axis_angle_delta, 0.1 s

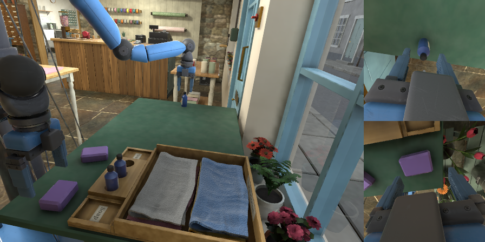R 357 -344 869, 0 0 -100, 3 -100 0, 94. L 551 444 884, 0 0 -100, -100 1 0, 57. Base. Camera 706 -673 1189, -13 91 -40, 98 17 6

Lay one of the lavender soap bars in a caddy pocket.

right position: 0.0 0.0 0.0
left position: 0.1 0.8 0.0; rotation: 1.00 -0.05 -0.05 0.3
base: 0.0 0.0 0.0
